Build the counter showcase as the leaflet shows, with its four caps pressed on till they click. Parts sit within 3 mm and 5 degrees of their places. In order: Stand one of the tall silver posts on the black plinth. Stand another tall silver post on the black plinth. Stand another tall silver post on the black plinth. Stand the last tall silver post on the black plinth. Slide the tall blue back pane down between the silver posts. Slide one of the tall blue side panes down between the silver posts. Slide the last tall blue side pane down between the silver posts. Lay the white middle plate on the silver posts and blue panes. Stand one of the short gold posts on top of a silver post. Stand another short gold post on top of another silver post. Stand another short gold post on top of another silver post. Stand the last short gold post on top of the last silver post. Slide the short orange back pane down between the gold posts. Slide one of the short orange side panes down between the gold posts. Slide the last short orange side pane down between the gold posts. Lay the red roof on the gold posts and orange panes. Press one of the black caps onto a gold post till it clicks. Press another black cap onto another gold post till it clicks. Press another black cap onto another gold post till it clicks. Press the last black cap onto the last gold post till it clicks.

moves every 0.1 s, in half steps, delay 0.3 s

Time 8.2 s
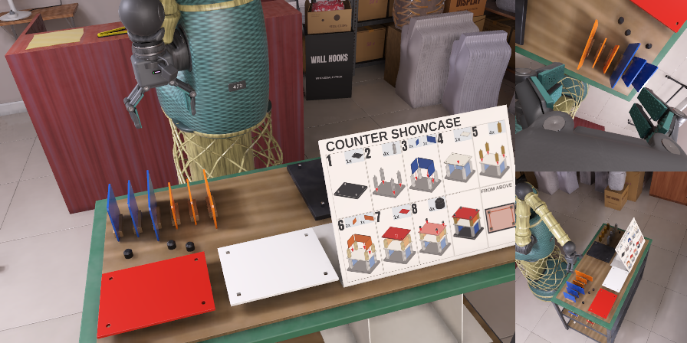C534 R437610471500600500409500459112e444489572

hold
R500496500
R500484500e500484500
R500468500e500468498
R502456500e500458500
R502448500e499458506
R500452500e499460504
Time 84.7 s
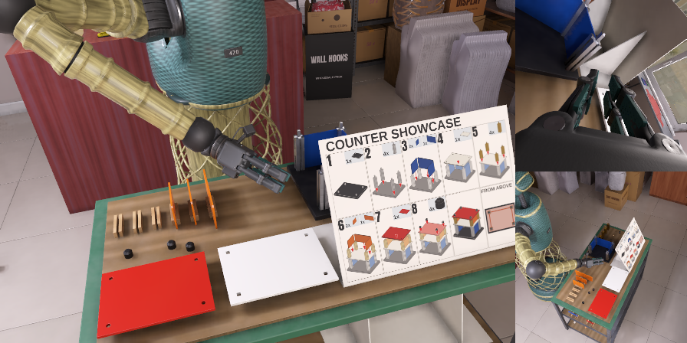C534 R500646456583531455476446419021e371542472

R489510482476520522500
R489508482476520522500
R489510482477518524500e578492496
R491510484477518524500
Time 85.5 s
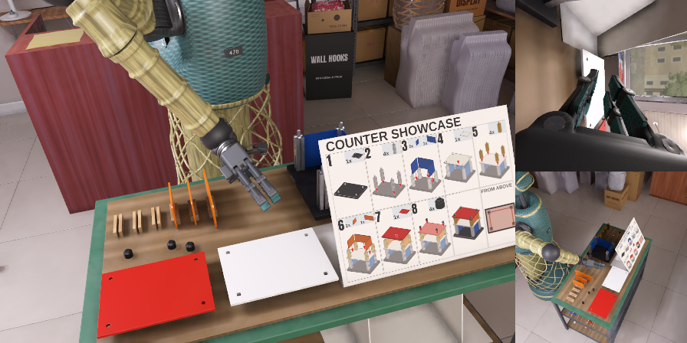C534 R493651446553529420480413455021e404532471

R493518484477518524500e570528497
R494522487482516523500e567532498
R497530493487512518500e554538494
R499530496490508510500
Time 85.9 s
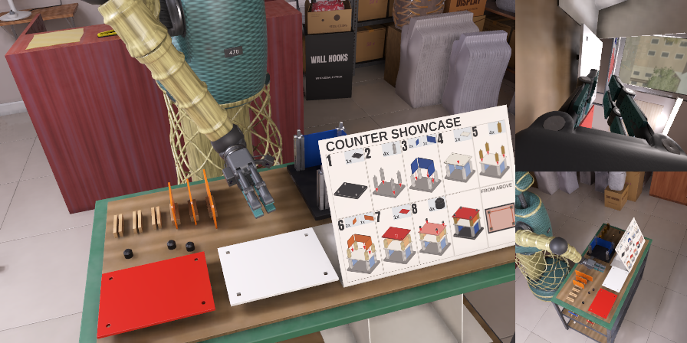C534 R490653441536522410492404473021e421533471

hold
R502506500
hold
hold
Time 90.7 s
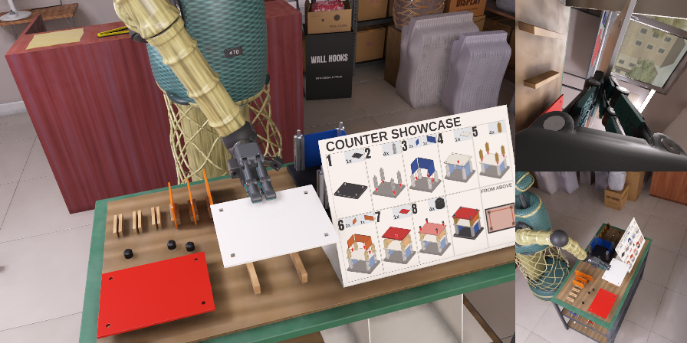C534 R492636428526509404501400491005e426525476

R502424502498498500500e469442535
R503424507498496500500e466442539
R506420509496490499500e462442540
R509420516496486499500e456442543
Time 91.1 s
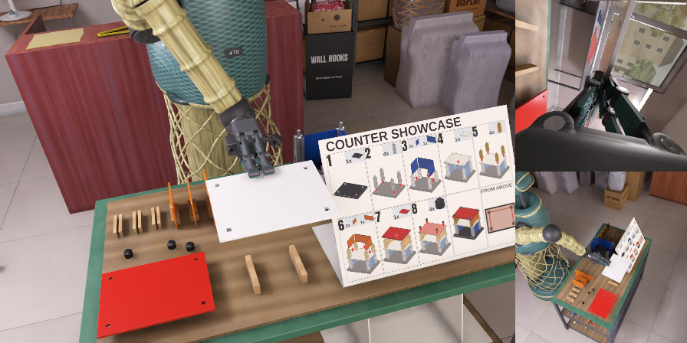C534 R492620429526509404501400491005e420512483

R514428525498478498500e448450541
R519442530498472498500e441462534
R520462534496468497500e442482518
R522484537496466497500e445498502
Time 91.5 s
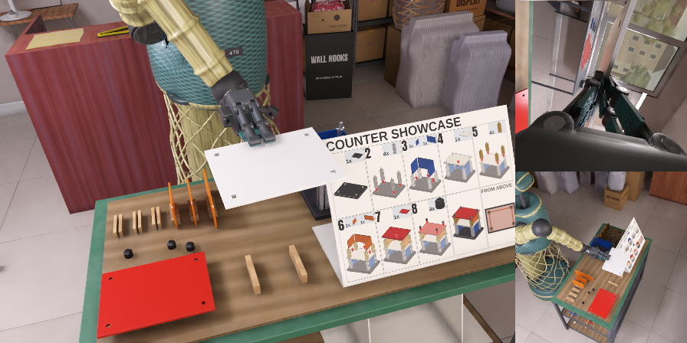C534 R494603432534508406502400492005e412499492

R523498539496464497500
R523500541496462497500
R523500541498464498500e445518492
R521500540498464498500
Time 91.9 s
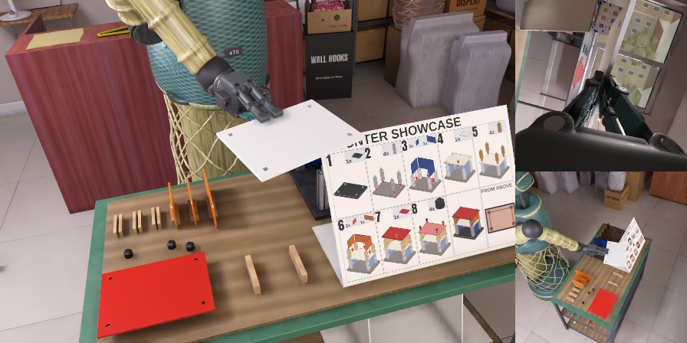C534 R498596440557506418502400494005e399494496

R521500540498462498500
R521502540498464498500
R523502541497464495500
R525500541497464495500e451538479
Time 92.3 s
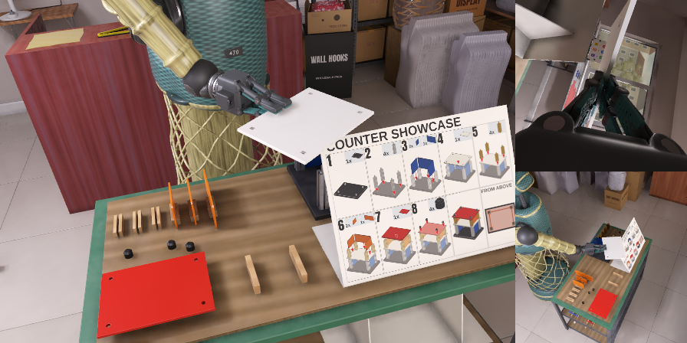C534 R503596449577505437502400496005e388498495

R521502540498464498500
R521502542498462498500
R523500543499462496500
R521500540499464496500
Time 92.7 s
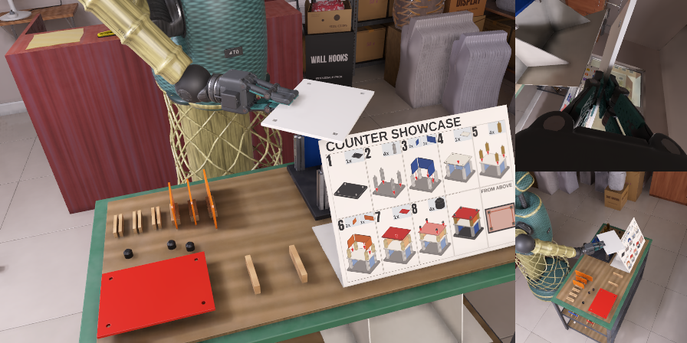C534 R507596458592503460502400498005e378504492

R521500542498464498500
R521502542498464498500
R523510543499464496500
R521524540499464496500e527528473
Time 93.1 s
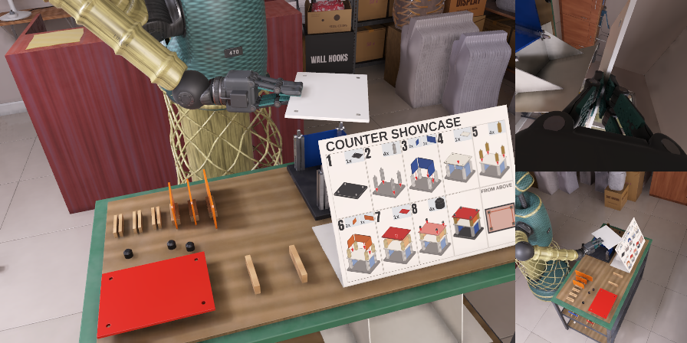C534 R512596467599501487501400500005e371511489

R518550536500468498500e541536465
R515574531500474498500
R510592522500484498500
R506602511500492498500
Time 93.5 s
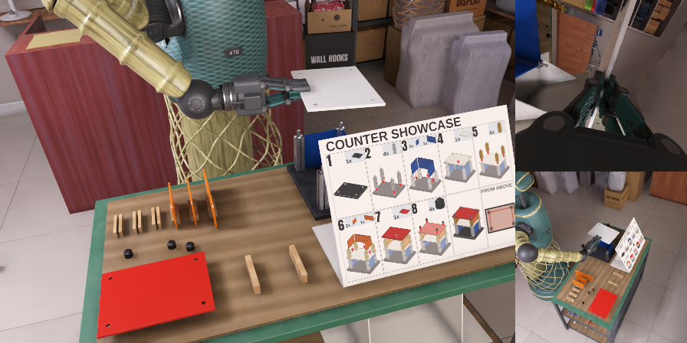C534 R516600476599500515500400502005e373516485

R501602504
R500600502e530576461
R500580502500500500500e520564471
R500556502e510542481
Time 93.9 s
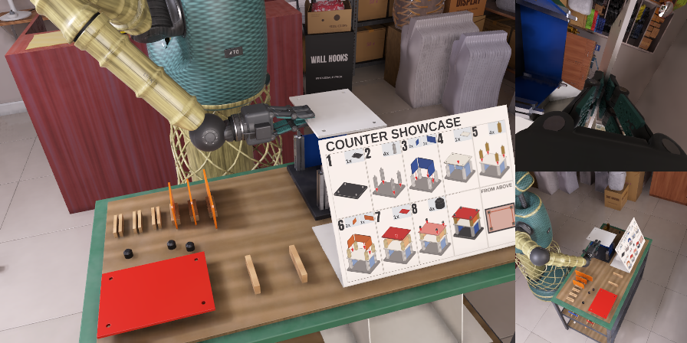C534 R517620480597499525499400502005e384527475

R500526502
R500506502
hold
hold
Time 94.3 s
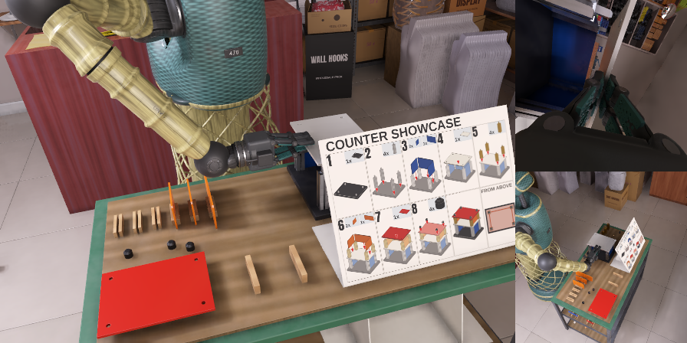C534 R517635480597500525499400502005e389541469

R500498502502500498500
R501500506503498496500
R501504506503498496500
R502508502
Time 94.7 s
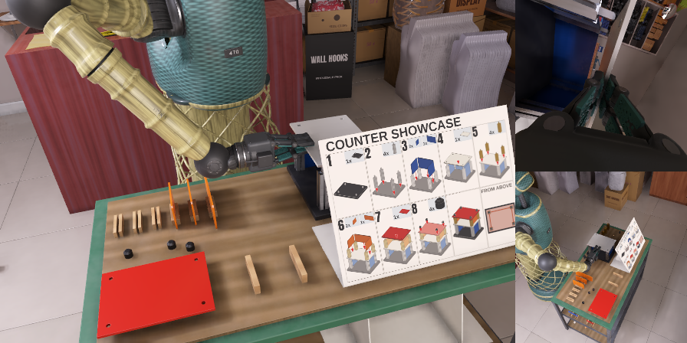C534 R517636480597500525499400502005e390541468

R500508500
R500508502
R500510502
R502510500
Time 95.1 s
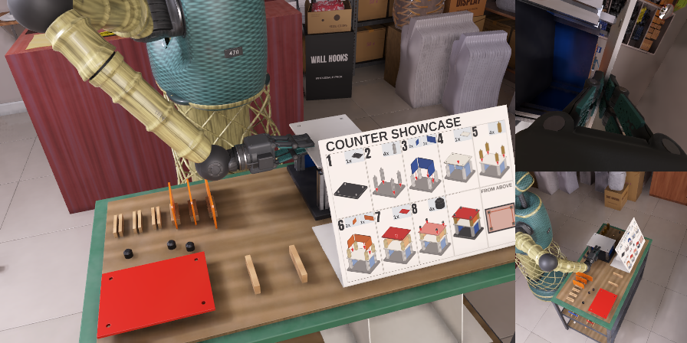C534 R517638480596498526498400500005e390543468

R502510500
R500508502
R500508502
R502510500
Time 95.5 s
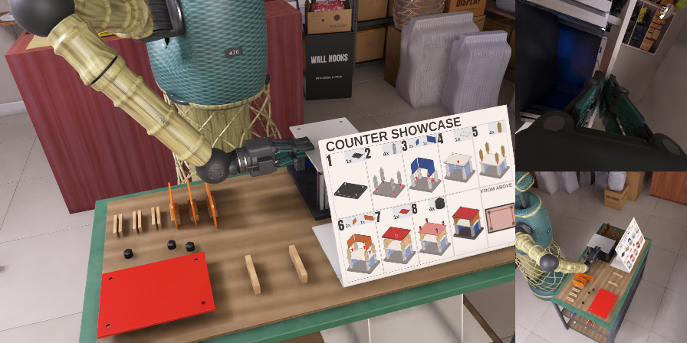C534 R517640480597498526498400500005e391545467

R502510500
R500510502
R500506502
hold
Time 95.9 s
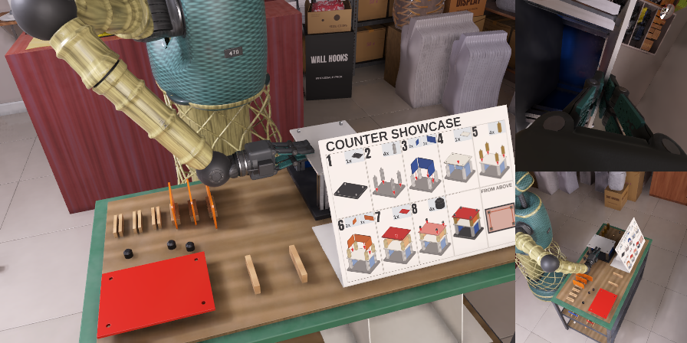C534 R517642480596498526498400500005e392547467

hold
R502500500500500502512
hold
hold
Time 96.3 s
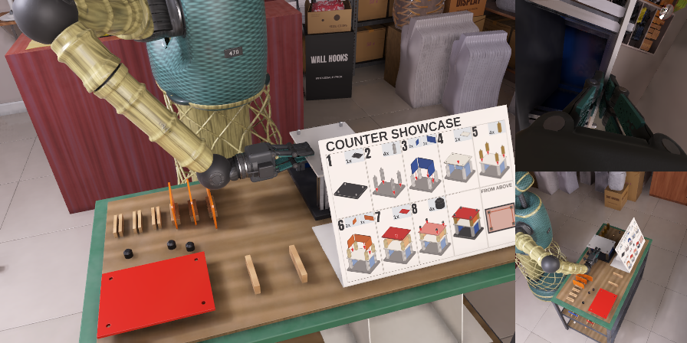C534 R517644480597497526497400500005e392548466

R500500502
R496500501
R478500496
R461498491
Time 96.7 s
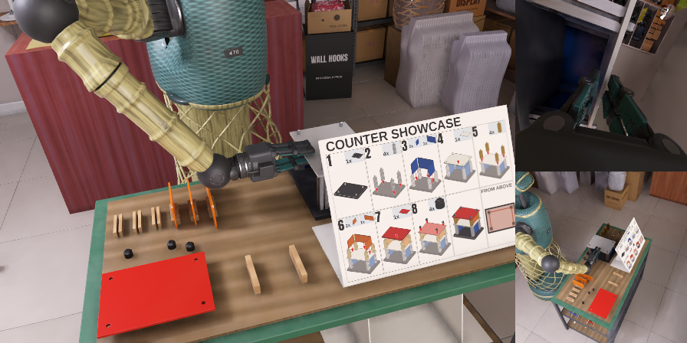C534 R517644481597498526498400500018e392548466

R454490487
R457480488
R475458493e466466518
R494438499502500502500e476456522
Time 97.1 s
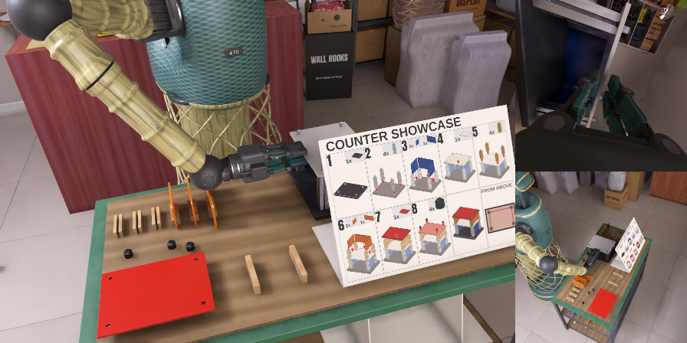C534 R511643479597498526498400500018e389547467

R509434504505504507500
R521444510508510514503
R528460513511516520500
R532478516514520523504
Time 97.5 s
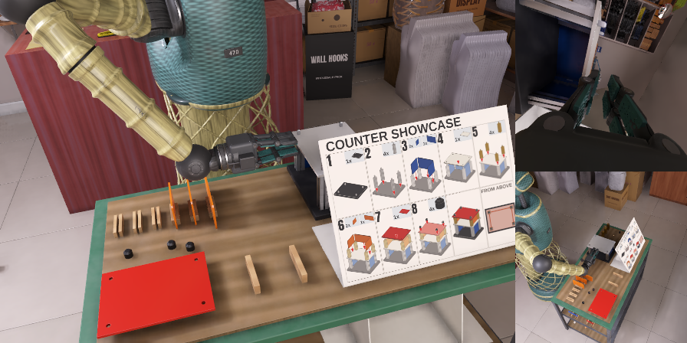C534 R507635478597499526499400500018e382539471

R533490518516522525500
R533496518516522525500
R533498518516520525500
R535500519516520525503
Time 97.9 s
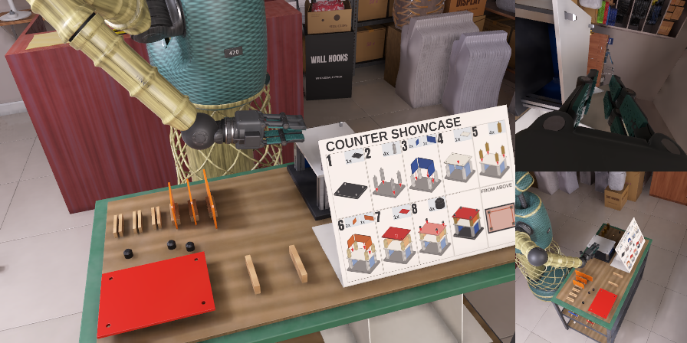C534 R512626481598511515512401491022e382527476

R535500519515520527500
R533502520515522527500
R533500520513522527500
R533500518514522525503
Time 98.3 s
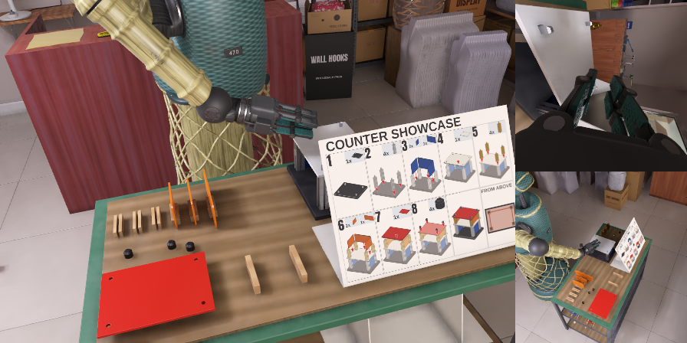C534 R521626485595531501530408474025e391516481

R534500516514522525500
R533500518516522525500
R533500518515522527500
R533500518515522527503
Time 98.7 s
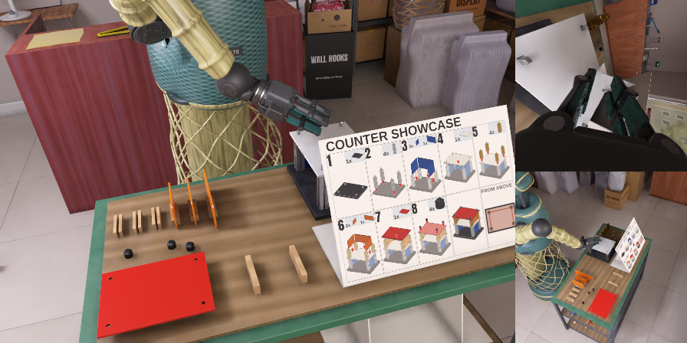C534 R528626489587549491542419458028e411499492

R535498521514522525500
R533500520514522525500
R533500520516520525500
R533500520516520525503
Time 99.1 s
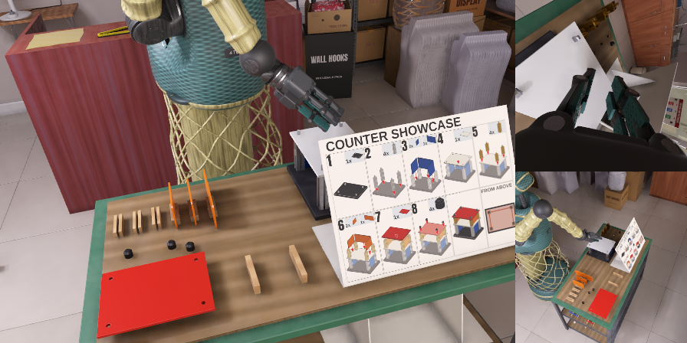C534 R535627493573567484548434442031e432486509

R533500518516522525500
R535498521516522525500
R534500523516520525500
R531500520514518523500
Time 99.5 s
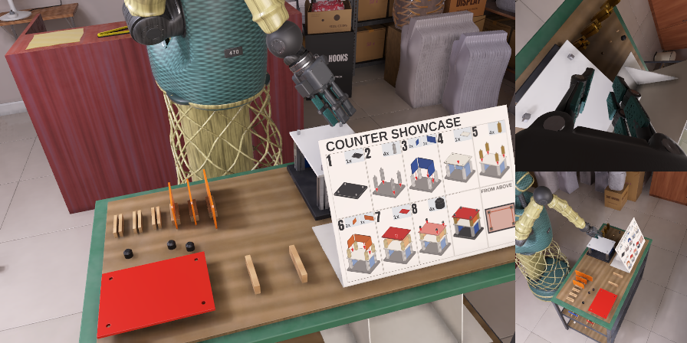C534 R542627498555581483549451428034e449479526

R518500511509512516500
Re504502499
R498500500e488502479
Re484504477
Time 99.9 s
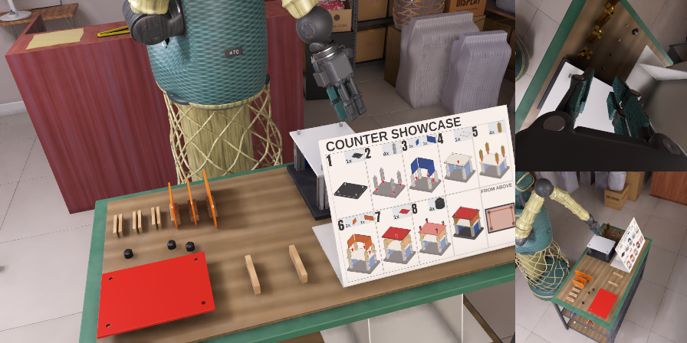C534 R549627502537592485545468416034e463478539

Re484504479
Re486504479
Re486504477
Re484506475
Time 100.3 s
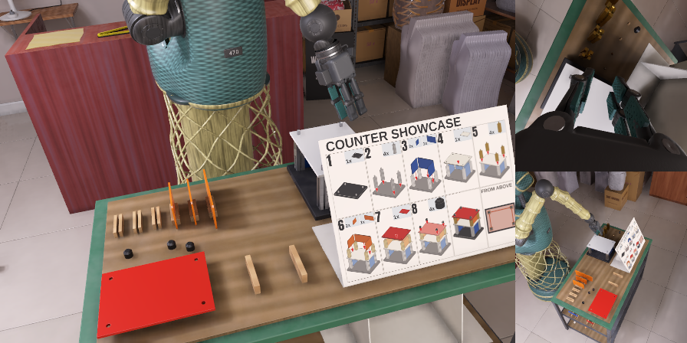C534 R549627502536592485544469416034e462479538

Re482506474
R503502505502502502503e487510471
R516502513508510514500e500518469
R529502518514518523500
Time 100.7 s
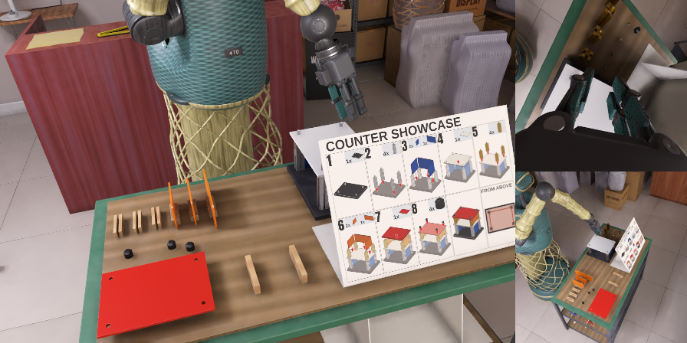C534 R549627502536592485544469416034e459480533

R534504523516522525500
R534510525516522525500
R532516524516520525500
R531530520514518523503
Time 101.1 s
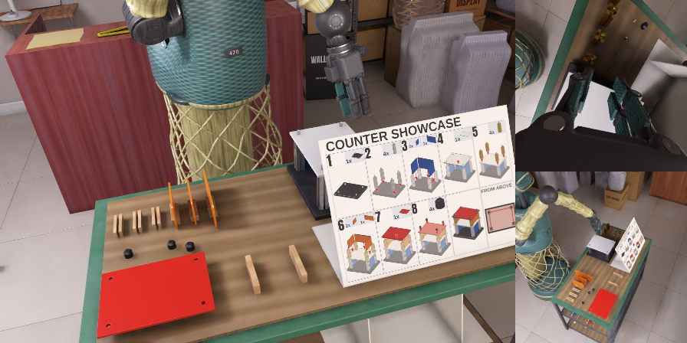C534 R553628504524597489539480410037e459484526

R522556514511514516500
R514574513508510510500
R505568505503504505500
R500550502
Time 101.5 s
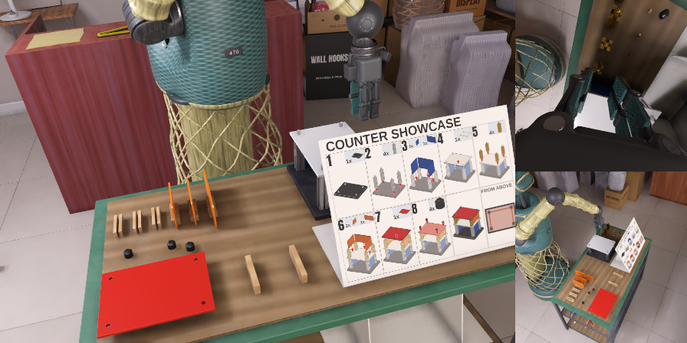C534 R560633509505600497527496404040e470492523

R500524502
hold
hold
R500518498
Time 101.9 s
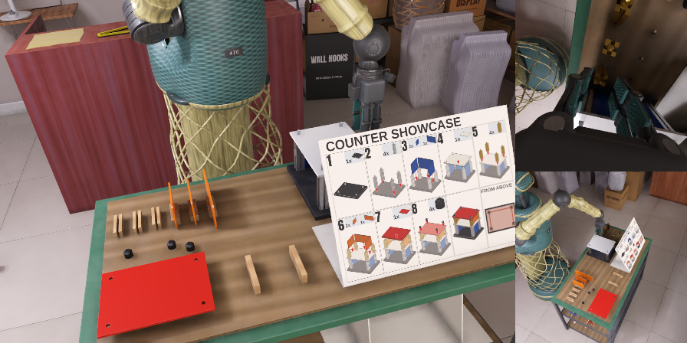C534 R561646510501600500524499403040e479501521

R500540498
R500556500e520534481
R500562502e514544468
R500556502e513542472
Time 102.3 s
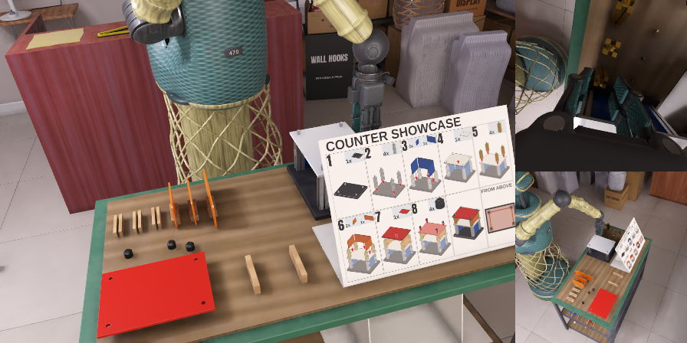C534 R561649510501600499525499403040e481503521

R500542500e510534477
R500522500e505518487
Re501506496
R500500502
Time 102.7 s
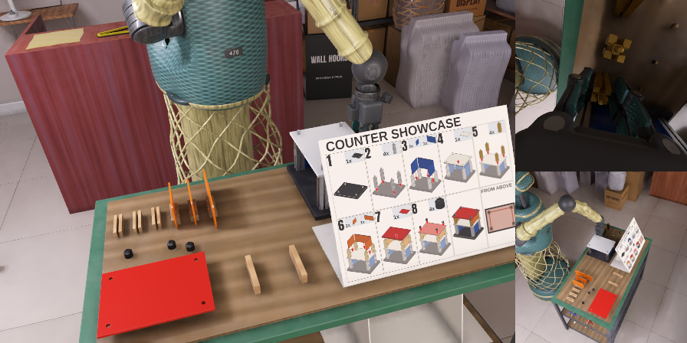C534 R561661510501600500524499403040e484511516

R500500502500500500473
hold
hold
hold
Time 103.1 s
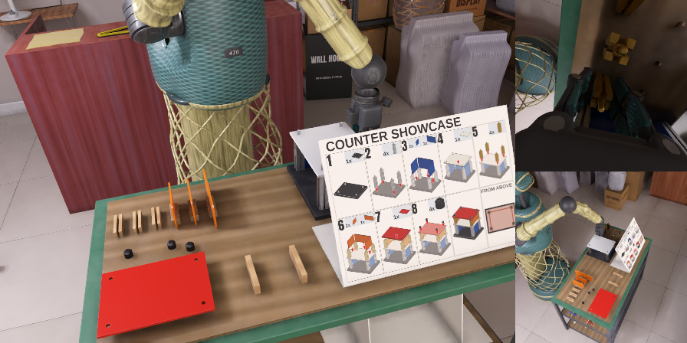C534 R561663510501600499524499403040e485514514

R500496500
R500476500
R500454500
R500436500
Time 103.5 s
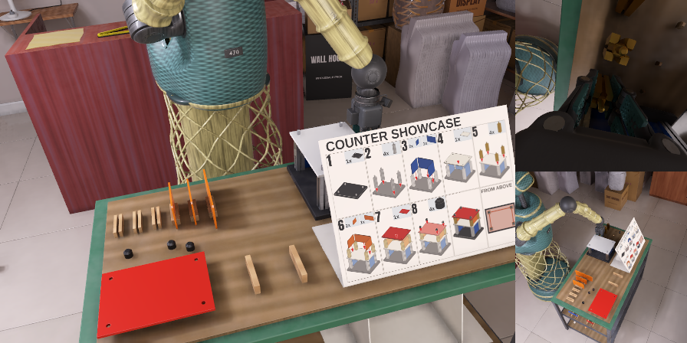C534 R561663510501600499524499403022e485514514

R500430500
R500428500
R500428500
R497424495
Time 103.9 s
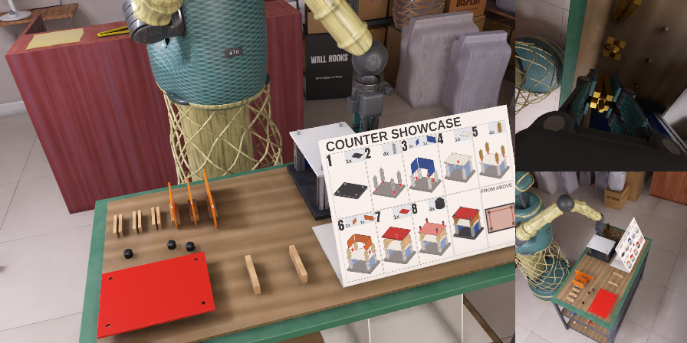C534 R561653510501600499525499403022e481509515

R494424491e456468498
R484426477e449470491
R473434460e444472486
R458452439e440482475
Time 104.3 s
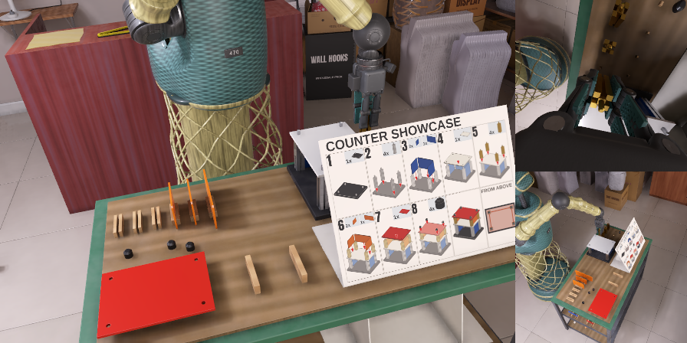C534 R560636509501600499525499403022e473500517

R447476423e437496464
R441490414
R439492412
R439492412
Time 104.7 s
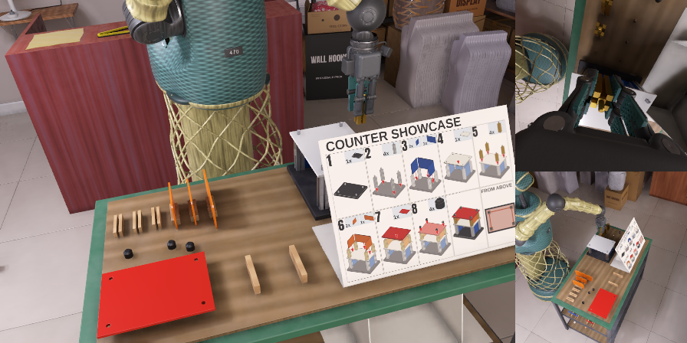C534 R553624499502600499525499403022e461494513

R439492412498500500500
R441492412
R441494414e441514465
R449498425
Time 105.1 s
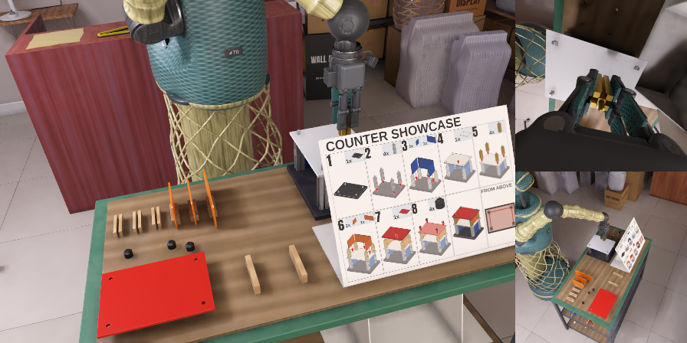C534 R540623479502600499525499403022e447495504

R458506441
R478518467
R494524489
R500518500500498500500
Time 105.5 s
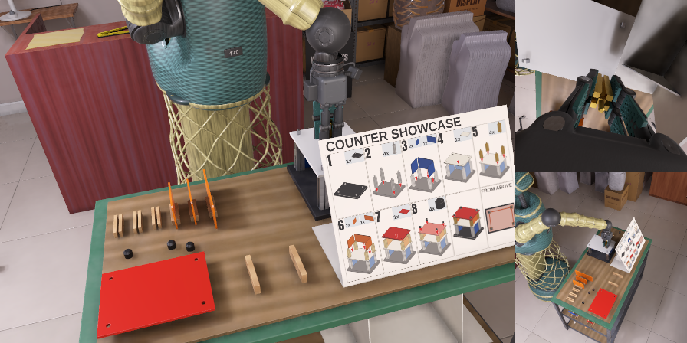C534 R528622461502600499524499403022e435498497

hold
R500500500500500500500
R500498500
R502500502
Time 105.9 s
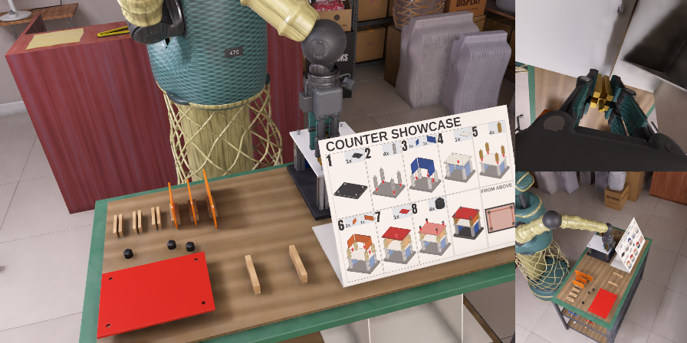C534 R526626458502600499525499403022e434501494

R501504504
R499508504
R500508502
R502508502
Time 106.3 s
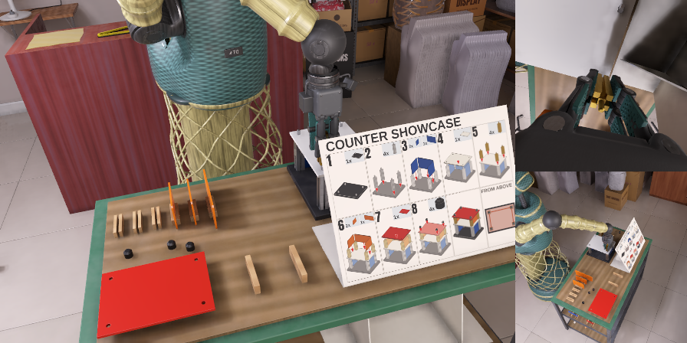C534 R526626458502600499525499403022e434501494

R502510502
R500510500
R500508500
R500508500
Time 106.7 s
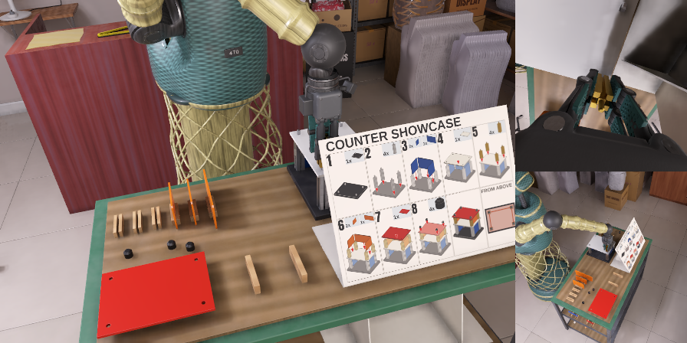C534 R526628459502600499525499403022e435501494

R500508502
R500508500
R500504500
hold
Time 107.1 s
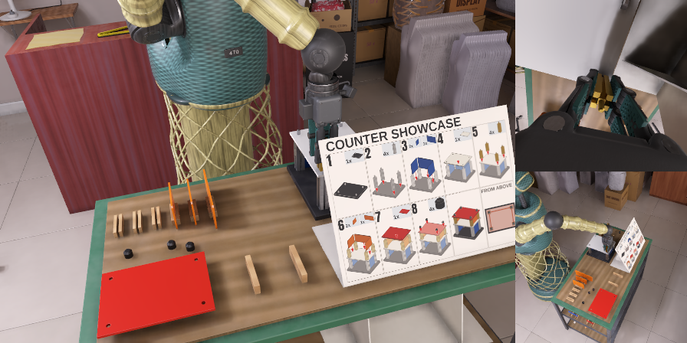C534 R526630459502600499525499403022e436502493

hold
Re492508490
R502500502e474522475
Re464534465
Re461540460
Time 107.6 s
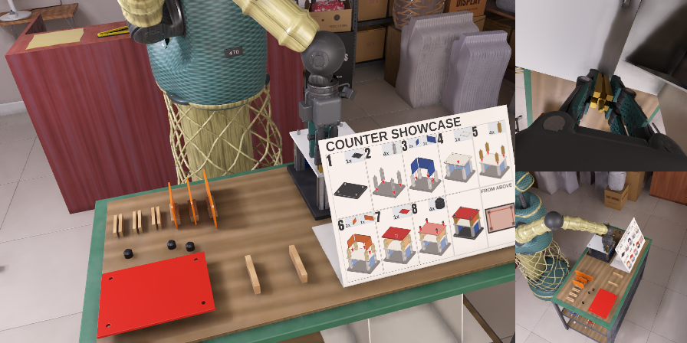C534 R526632459502600499525499403022e436503493

Re459544460
R500502502e461548460
Re462550463
Re464552463
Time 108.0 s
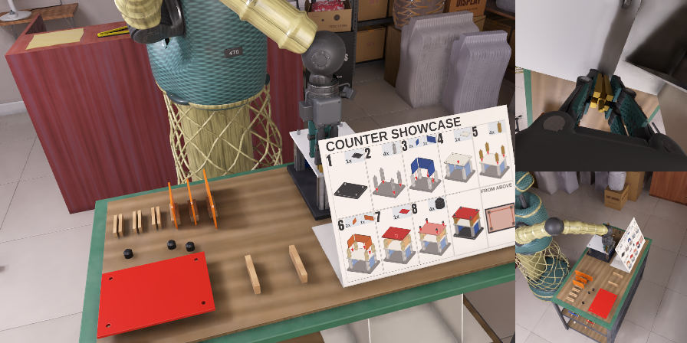C534 R526631459502600499525498403022e429509486

R502502502e466556463
R502502502502500500500e468560466
Re471562468
R502504502e471564468
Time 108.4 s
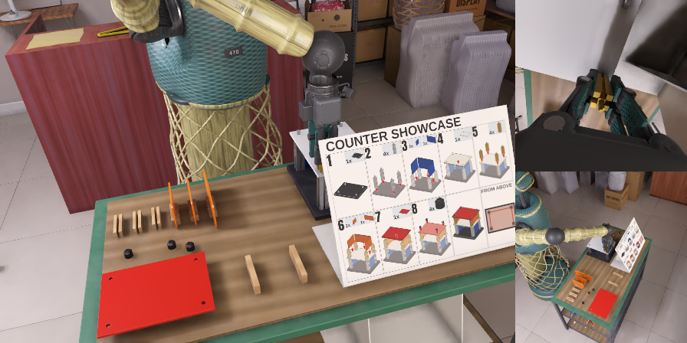C534 R526631459502600498525498403022e421519478

R501504504502498500517e476556473
Re486534485
hold
hold
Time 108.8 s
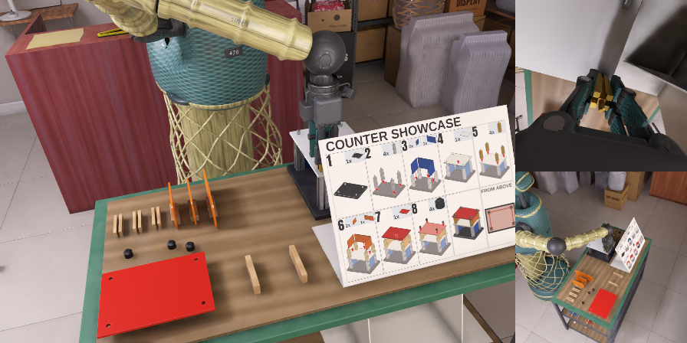C534 R526631459502600498525498403022e414532471

R500494500
R500476500
R500456500
R502440500e490478508
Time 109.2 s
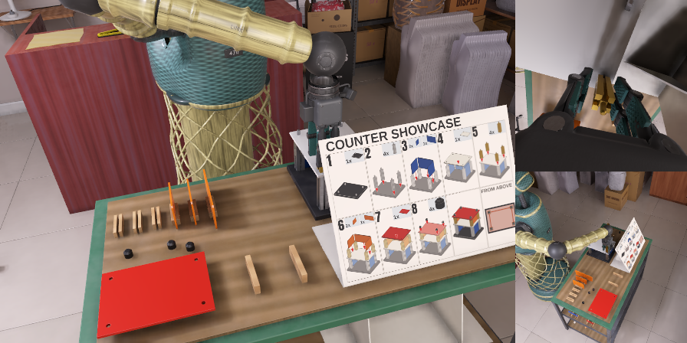C534 R526632459502600499525499403039e413536469

R504432503500502500500e490474510
R507432507500508500500e497468514
R513438517500514500500e507466516
R527454529500522500500e521468516
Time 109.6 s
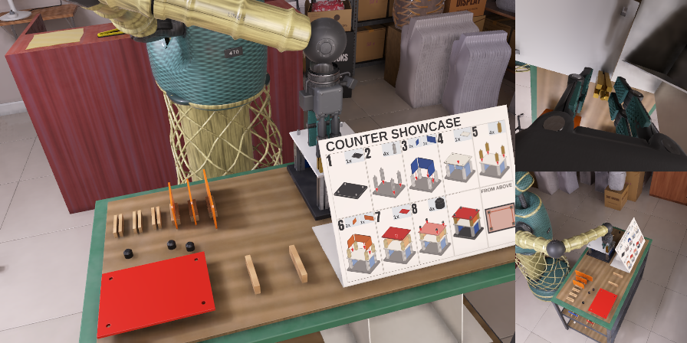C534 R526625459502600499525499403039e412533471

R536472537500530502500e534472516
R539492540500534502500
R539506542500536500500
R537516541500536500500
